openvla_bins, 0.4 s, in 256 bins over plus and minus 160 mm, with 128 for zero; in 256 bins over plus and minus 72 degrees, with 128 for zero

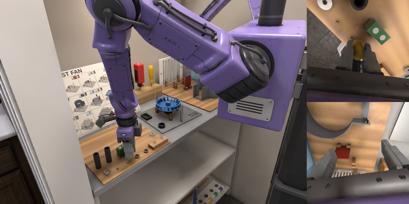R 223 -192 1170, 5 90 44, -55 39 -74, 94. L -82 179 733, 5 90 44, 13 -44 89, 23. Base. Camera 522, -5 -90 -44

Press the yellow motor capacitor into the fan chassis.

128 128 128 128 128 128 255 153 93 164 129 139 133 0 128 128 128
